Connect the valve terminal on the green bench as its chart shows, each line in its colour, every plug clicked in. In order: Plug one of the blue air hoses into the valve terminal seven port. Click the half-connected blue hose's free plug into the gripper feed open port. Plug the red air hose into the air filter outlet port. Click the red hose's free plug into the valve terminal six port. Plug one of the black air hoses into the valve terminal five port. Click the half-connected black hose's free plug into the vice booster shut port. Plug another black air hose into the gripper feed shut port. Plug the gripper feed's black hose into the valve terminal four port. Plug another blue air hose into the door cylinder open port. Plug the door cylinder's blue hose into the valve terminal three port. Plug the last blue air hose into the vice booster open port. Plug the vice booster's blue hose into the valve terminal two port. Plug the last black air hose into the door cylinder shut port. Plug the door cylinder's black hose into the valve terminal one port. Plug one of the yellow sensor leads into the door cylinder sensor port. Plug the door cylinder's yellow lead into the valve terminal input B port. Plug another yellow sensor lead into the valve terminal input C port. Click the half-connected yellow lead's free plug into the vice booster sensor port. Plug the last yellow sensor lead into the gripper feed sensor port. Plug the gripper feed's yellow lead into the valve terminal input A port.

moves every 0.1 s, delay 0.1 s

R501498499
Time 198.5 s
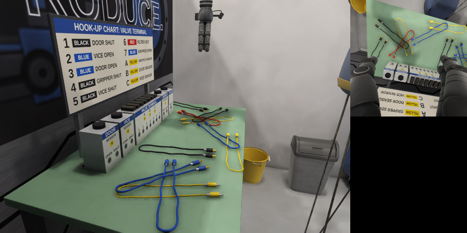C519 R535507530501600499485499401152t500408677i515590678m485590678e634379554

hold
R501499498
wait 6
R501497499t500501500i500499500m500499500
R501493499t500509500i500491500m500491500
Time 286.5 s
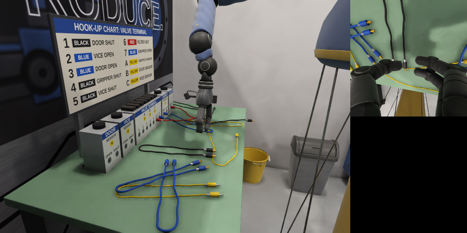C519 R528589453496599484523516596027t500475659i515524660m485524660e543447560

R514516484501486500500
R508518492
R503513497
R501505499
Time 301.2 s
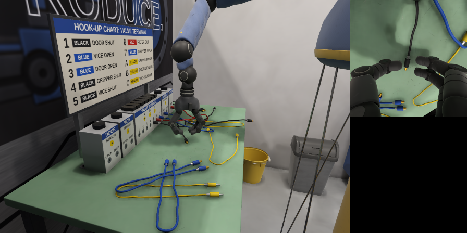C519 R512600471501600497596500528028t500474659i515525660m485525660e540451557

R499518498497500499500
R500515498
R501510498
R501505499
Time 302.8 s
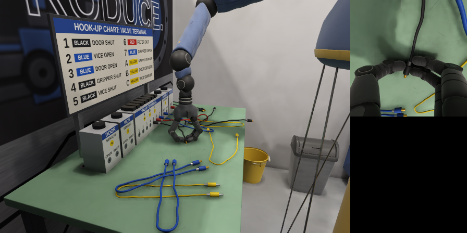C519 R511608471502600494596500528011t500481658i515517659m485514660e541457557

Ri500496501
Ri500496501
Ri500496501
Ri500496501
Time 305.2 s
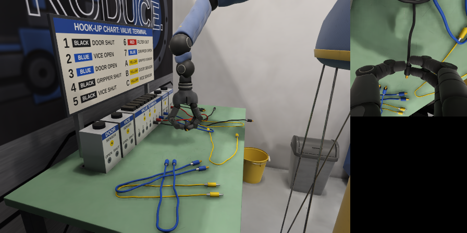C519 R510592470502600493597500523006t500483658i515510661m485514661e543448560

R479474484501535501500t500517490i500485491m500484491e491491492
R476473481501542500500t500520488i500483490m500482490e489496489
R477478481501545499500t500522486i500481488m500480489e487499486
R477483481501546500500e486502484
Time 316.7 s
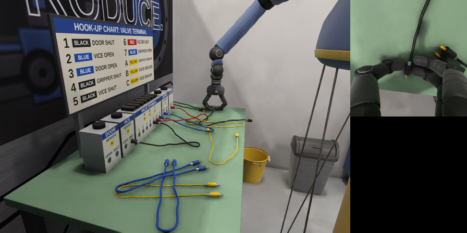C519 R563608585501600506402500518017t500480659i515520659m485519660e633441601

Rt500503500i500496501m500495501
Rt500504500i500496501m500495500
Rt500499500i500496501m500500499
R502500499i500495500m500501499
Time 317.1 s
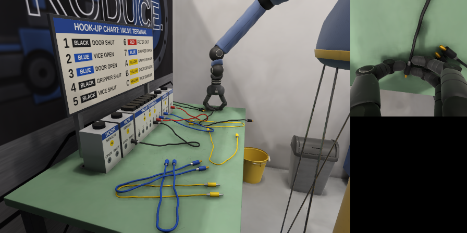C519 R563608585501600506402500518010t500482659i515515660m485514661e634441601

Ri500495500
Ri500495500
Rt500502500i500500501m500499500
Rt500510495i500494497m500493497
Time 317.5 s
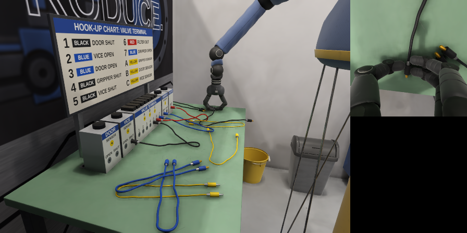C519 R563608585501600506402500518010t500481659i515512660m485516660e633441601

Rt500518490i500488493m500486493
Rt500522485i500483489m500482489
R502497499t500521486i500483490m500482490
R502493499
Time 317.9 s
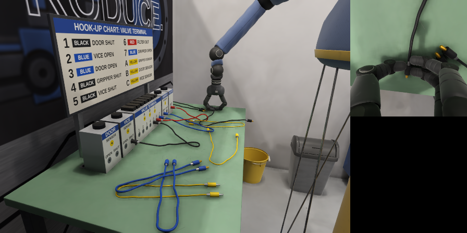C519 R563608585501600506402500518006t500484658i515511659m485514660e633441601

R501484499t500520487
R501473499t500519488i500484491m500483491
R500468499t500516491i500486493m500486493
R501469499
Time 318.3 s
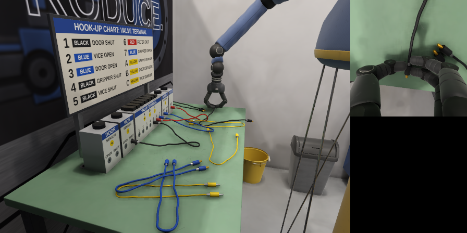C519 R563604585501600506402500518005t500485658i515511659m485514660e638439602

R500477499t500518489i500485492m500484492
R501488499
Ri500484491m500484491
Rt500520487i500482490m500482490
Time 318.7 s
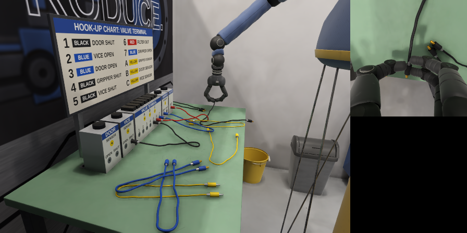C519 R563593585501600507402499518005t500485658i515511660m485514660e643437602

Rt500521486i500482489m500481489
hold
Ri500482489
R502498499
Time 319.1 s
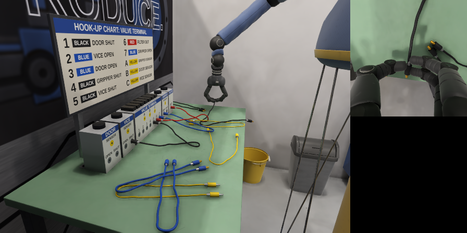C519 R563594585501600506402500518005t500485658i515511660m485514660e643437602

R502498499
hold
hold
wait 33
R501486500501498500500
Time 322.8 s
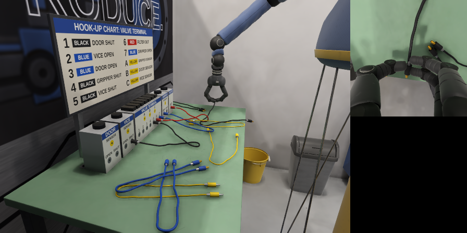C519 R563593585501600506402500518005t500485658i515511660m485514660e643437602

R502472501501495501500
R502456503500490502500e534492500
R503444504500485502500e540493498
R503433506500480503500e546491496
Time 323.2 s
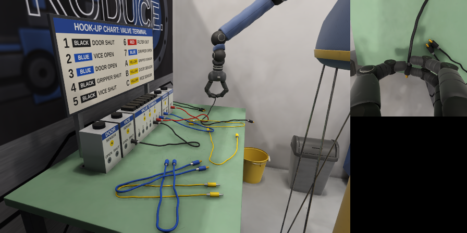C519 R564584586499600507401498511005t500485658i515511660m485514660e651434601

R501431505499476503500e545488494
R489441497499472504500e526494496
R475458486499470503500e504500499
R460490475498469504500
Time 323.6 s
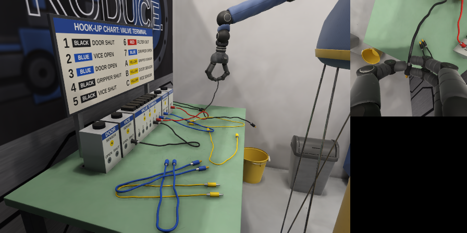C519 R562557587491599505403493477005t500485658i515511660m485514660e668430599

R454521467497468503500
R449533464497468503500
R450536463497469504500
R450536462496470504500
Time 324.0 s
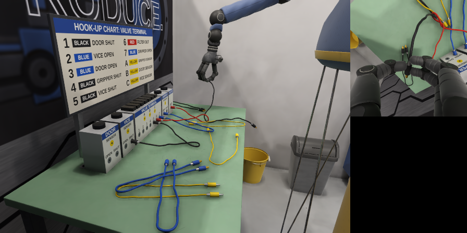C519 R544561575486599496424487437005t500485658i515511660m485514660e653433601

R451535462496471503500
R451535462496473503500e434519495
R451535464496477503500e434518491
R453536466497481502500
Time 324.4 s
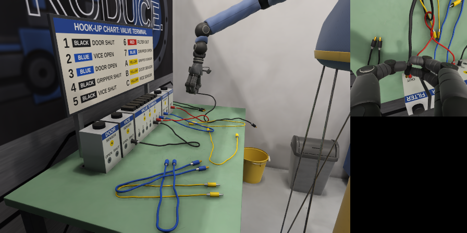C519 R525574562486598486453481414005t500485658i515511660m485514660e627441601

R458538470498486502500
R468537479499493501500
R477533489500498501500
R483522497
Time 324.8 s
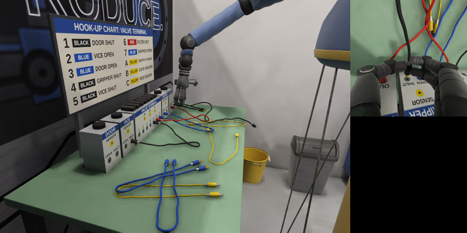C519 R506591549489597478476476406005t500485658i515511660m485514660e602449595

R486511501
R491503501
Rt500518489i500484491m500484491
Rt500515491i500487493m500486493
